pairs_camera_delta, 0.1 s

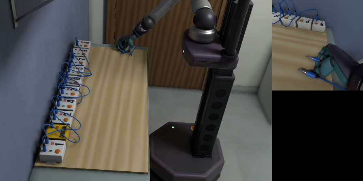R -80 -231 2083, -18 96 21, -96 -22 16, 1, tips 17 34 106, 18 58 107, 6 44 65, -10 40 58, -21 40 52. Base. Camera 1111, 7 -79 -61

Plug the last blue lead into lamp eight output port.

position x=+0 y=-2 z=-3 grip=-1 thumb thumb_x=+0 thumb_y=+5 thumb_z=-2 index index_x=+1 index_y=-7 index_z=-4 middle middle_x=+0 middle_y=+1 middle_z=-2 ring ring_x=+0 ring_y=+0 ring_z=+0 little little_x=+0 little_y=+0 little_z=+0 | base forward=+0 left=+0 turn_left=+0.0
